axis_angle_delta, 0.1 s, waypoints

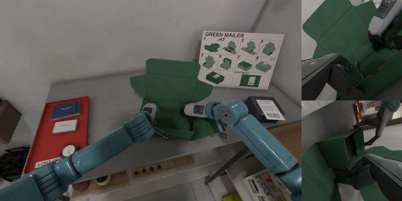R 543 -184 878, 60 -12 -79, 22 98 1, 0, tips 16 38 123, 21 50 125, 4 51 124. L 486 -3 890, 22 -5 -98, -97 11 -22, 79, tips 16 1 124, 21 -92 126, 5 -93 125. Base. Head 0 48. Camera 130 0 1410, 67 0 -74, 0 -100 0

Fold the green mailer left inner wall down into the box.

right position: -0.2 0.1 -0.5; rotation: -0.15 0.99 0.00 1.2; gripper: 0.1; thumb: 0.7 3.1 -1.6; index: -0.3 -2.8 -1.7; middle: 0.0 -0.4 -0.2
left position: 0.3 0.4 -0.5; rotation: 0.58 0.77 -0.27 4.9; gripper: 7.7; thumb: -0.1 -0.2 0.1; index: 0.0 0.0 0.0; middle: -0.1 0.0 0.0
base: 0.0 0.0 0.0
